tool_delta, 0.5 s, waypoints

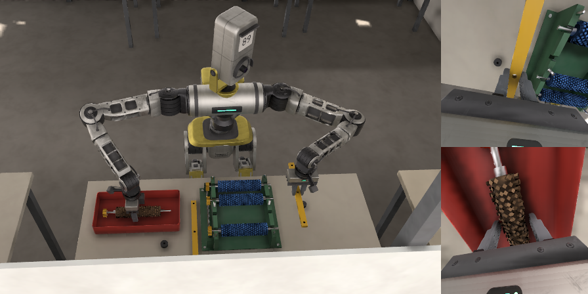R -296 1520 974, 0 100 0, -6 0 100, 58. L 347 1380 990, 0 100 0, -100 0 -6, 21. Base. Camera 2346, 2 75 66, 100 -3 0

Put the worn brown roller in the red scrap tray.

R500500493500500500508 L500500499500500500479 B500500500
